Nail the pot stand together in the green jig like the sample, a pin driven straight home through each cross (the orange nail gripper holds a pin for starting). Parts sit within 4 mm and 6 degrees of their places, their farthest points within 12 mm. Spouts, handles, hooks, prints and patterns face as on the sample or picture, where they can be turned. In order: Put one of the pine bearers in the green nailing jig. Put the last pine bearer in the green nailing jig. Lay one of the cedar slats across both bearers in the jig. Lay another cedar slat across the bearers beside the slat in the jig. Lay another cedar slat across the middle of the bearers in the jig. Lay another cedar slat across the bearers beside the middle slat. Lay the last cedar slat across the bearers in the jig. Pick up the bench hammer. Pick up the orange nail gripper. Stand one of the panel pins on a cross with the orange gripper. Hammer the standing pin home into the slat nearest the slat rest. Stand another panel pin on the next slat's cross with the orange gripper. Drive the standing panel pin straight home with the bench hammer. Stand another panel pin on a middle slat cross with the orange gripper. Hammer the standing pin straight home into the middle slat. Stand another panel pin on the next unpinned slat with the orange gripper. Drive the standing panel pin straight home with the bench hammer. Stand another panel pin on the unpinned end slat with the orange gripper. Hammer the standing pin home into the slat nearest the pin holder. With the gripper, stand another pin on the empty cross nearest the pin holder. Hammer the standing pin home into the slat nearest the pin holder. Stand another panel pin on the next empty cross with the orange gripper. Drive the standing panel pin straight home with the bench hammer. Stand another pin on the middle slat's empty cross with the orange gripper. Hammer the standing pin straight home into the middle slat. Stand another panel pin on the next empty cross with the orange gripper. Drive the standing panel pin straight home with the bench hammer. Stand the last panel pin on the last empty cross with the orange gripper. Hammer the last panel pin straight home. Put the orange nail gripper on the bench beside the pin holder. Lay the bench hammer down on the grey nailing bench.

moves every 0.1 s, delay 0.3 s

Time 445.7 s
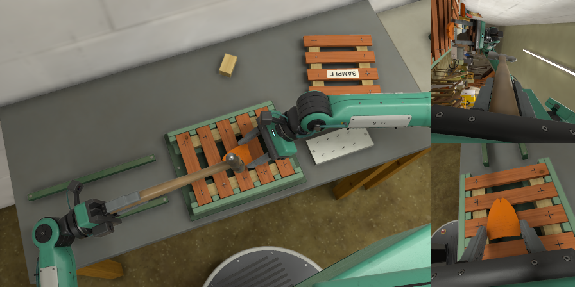C570 R519746332435573478467500595055e648699340 L462722299593481532482402493032e431734190

L487575492493501521500e490492499
L494524497497500506500e496498500
L512417504509500473500e516513507
L506476501501500497500e503502501
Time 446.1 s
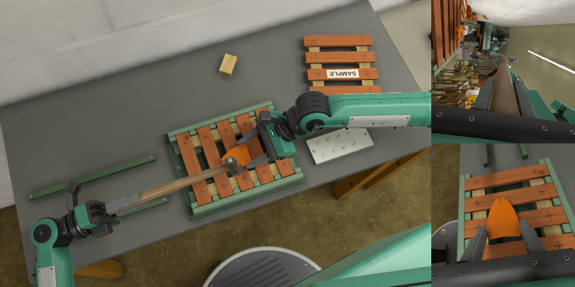C570 R519746332435573478467500595055e648699340 L461723299593482532484402493032e430733190

L487576492492501524500e491492499
L495522497497500507500e497498500
L513417504510500473500e517514506
L506476501502500495500e501501501
